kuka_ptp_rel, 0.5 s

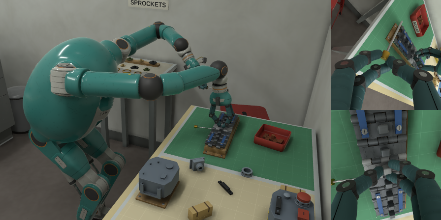R joints 121 28 -73 54 -99 88 -119, 666 -3 56, 17 -3 -98, 97 -15 18, 4, tips 0 -11 145, 12 12 147, -12 7 146. L joints 87 98 -50 130 -106 48 14, 545 220 122, 61 -35 -71, 36 -67 65, 0, tips 0 8 145, 12 -13 146, -12 2 144. Torso joints 335. Base. Camera 740 -1138 675, -24 86 -45, 96 29 2

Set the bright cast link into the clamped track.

R: PTP_REL {A1 -0.09, A2 -0.06, A3 -0.06, A4 -0.08, A5 -0.04, A6 -0.12, A7 -0.02}
R: GRIP(0.0)
R: SET_thumb({thumb_x 0.0, thumb_y -1.5, thumb_z 0.6})
R: SET_index({index_x 0.0, index_y 2.7, index_z 0.6})
R: SET_middle({middle_x 0.0, middle_y 1.6, middle_z 0.0})
